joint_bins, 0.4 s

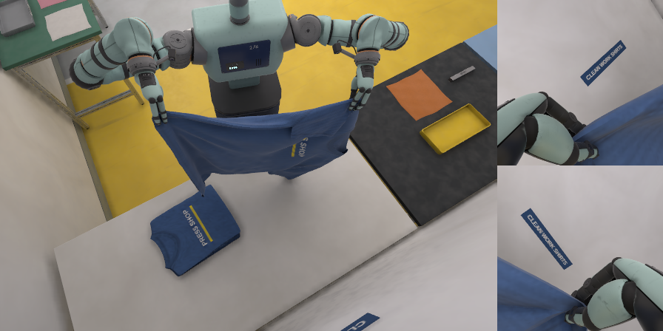R joints 80 85 -22 122 108 -106 77, 413 -261 1487, 50 -6 -87, 86 19 48, 0, tips 10 31 105, 18 39 104, 3 39 105. L joints 45 83 1 129 103 -91 79, 413 262 1396, 39 -21 -90, -91 9 -41, 0, tips 13 -29 105, 18 -42 105, 4 -40 106. Torso joints 402. Base. Camera 792 -96 2051, -36 4 -93, 18 98 -3

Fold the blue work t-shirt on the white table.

125 136 114 148 119 117 162 0 128 128 128 128 128 128 128 128 128 191 139 90 120 138 93 141 0 128 128 128 128 128 128 128 128 128 127 128 128 128
